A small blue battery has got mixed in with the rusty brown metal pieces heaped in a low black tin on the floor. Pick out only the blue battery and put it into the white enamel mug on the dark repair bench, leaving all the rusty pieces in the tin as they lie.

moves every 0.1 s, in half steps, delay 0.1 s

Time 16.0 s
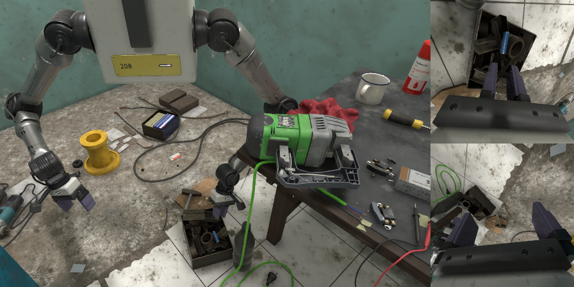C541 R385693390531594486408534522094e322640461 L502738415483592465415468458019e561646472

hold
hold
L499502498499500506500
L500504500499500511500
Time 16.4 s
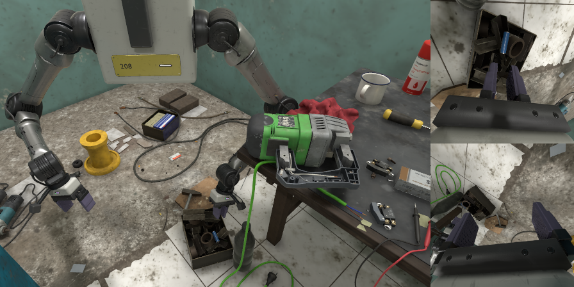C541 R385693390531594486408534522094e322640461 L502738415482592465415468458019e561646472

L503510500496502518500
L504514502493502526500
L504514502492502532500
L502516503492504535500
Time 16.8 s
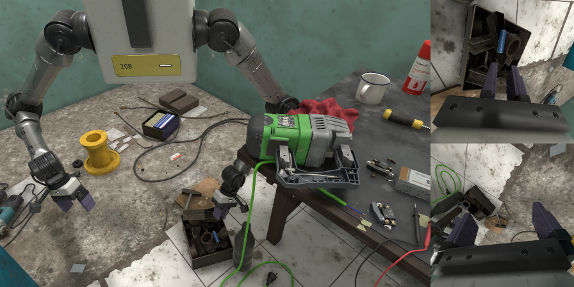C541 R385693390531594487408534522094e322640461 L503741415468587462421453460019e562645472

L502518499491504537500
L500520497493502539500
L499522496493502539500
R500500500 L496524495491504537500
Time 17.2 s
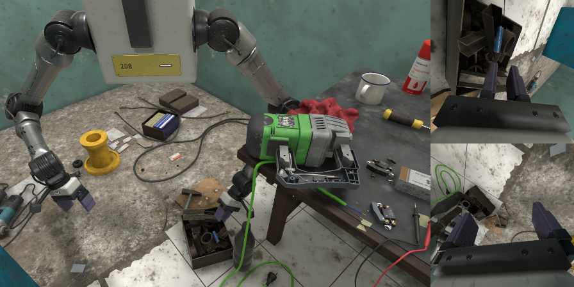C541 R385693390531594487408534522094e322640461 L503745415445572458436431465019e563644467

L492528496492504535500
L488530494494502528500
L485530494496502518500
L485526491
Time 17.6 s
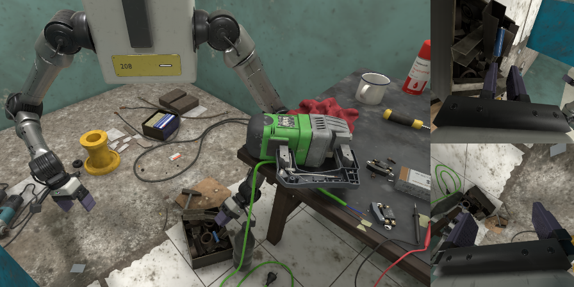C541 R385693390531594487408534522094e322640461 L501751414429555456453417470019e556649459

L491516495500500503500
hold
hold
hold
